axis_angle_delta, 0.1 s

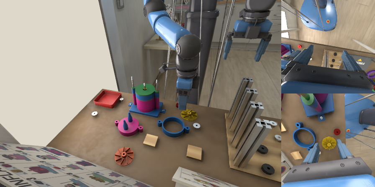R 361 -6 71, -1 2 -100, -100 1 1, 58. L 213 171 213, 0 0 -100, 0 100 0, 94. Base. Camera 830 22 462, -73 -33 -60, -36 93 -8

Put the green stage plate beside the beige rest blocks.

right position: 0.1 -4.3 2.7; rotation: -0.63 0.77 0.00 0.5; gripper: 9.4
left position: 0.0 0.0 0.0; rotation: 0.77 -0.64 0.03 0.1
base: 0.0 0.0 0.0
